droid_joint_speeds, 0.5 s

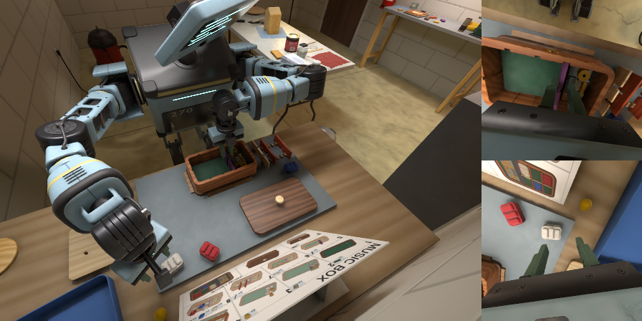R joints 134 26 -102 51 -77 95 -10, 665 -278 119, -2 0 -100, 56 -83 -1, 54. L joints 134 21 -91 118 103 -88 -84, 380 35 90, 0 1 -100, 0 100 1, 21. Torso joints 359. Base. Camera 880 -180 681, -57 31 -76, 45 89 3

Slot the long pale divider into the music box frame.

[-0.01, 0.00, 0.00, 0.00, 0.00, 0.00, 0.00, 0.51, 0.11, 0.44, 0.09, 0.16, 0.17, -0.14, -0.23, 0.81, 0.003, 0.000, 0.000, 0.000]
